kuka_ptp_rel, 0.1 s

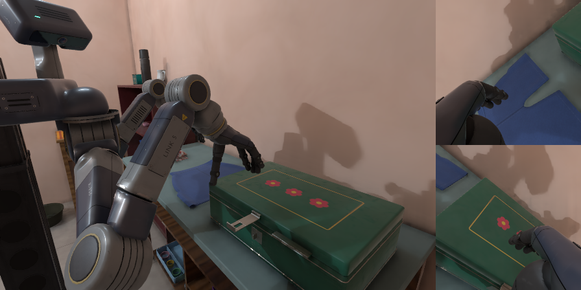R joints 95 69 -45 119 80 -101 10, 351 -396 220, 3 0 -100, 100 0 3, 96, tips 15 -12 123, 21 106 124, 4 106 125, -13 107 122, -28 104 102. L joints -81 70 46 102 -70 -98 -4, 427 -41 214, 0 0 -100, -100 0 0, 96, tips 15 12 123, 21 -106 124, 4 -106 125, -13 -107 122, -28 -104 102. Torso joints 481. Base. Camera 17 -806 450, 56 78 -28, 81 -59 -3

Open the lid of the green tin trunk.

R: PTP_REL {A1 2.05, A2 -5.75, A3 2.65, A4 0.39, A5 -0.89, A6 0.18, A7 -5.70}
L: PTP_REL {A1 0.13, A2 0.10, A3 0.02, A4 -0.16, A5 0.02, A6 0.01, A7 -0.02}
SET_base({forward 0.1, left -0.3, turn_left -0.01})
